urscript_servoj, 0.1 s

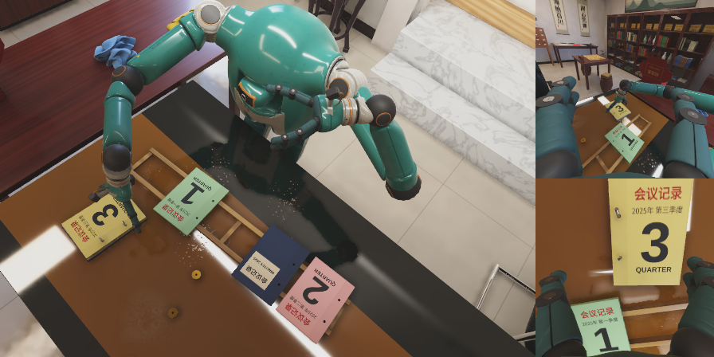R joints 85 40 -50 71 -121 89 -33, 652 -166 858, 24 -5 -97, -24 -97 -1, 126, tips 0 -89 137, 12 87 138, -12 88 138. L joints 50 66 31 136 -81 62 -70, 390 172 1281, 58 -82 -7, -81 -58 6, 126, tips 0 75 145, 12 -74 147, -12 -74 147. Torso joints 435. Base. Camera 879 384 1904, -47 -19 -86, -51 85 9
servoj([1.4760, 0.6950, -0.8742, 1.2378, -2.1169, 1.5584, -0.5811]) # right
rq_move(0) # right
set_thumb([0.000, -0.089, 0.137]) # right
set_index([0.012, 0.087, 0.138]) # right
set_middle([-0.012, 0.088, 0.138]) # right
servoj([0.8696, 1.1552, 0.5363, 2.3740, -1.4171, 1.0867, -1.2221]) # left
rq_move(0) # left
set_thumb([0.000, 0.075, 0.145]) # left
set_index([0.012, -0.074, 0.147]) # left
set_middle([-0.012, -0.074, 0.147]) # left
set_torso([0.435])
set_base([0.000, 0.000, 0.0000])

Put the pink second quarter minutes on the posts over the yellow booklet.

servoj([1.4733, 0.6626, -0.8995, 1.3840, -2.1511, 1.5962, -0.4461]) # right
set_middle([-0.012, 0.088, 0.137]) # right
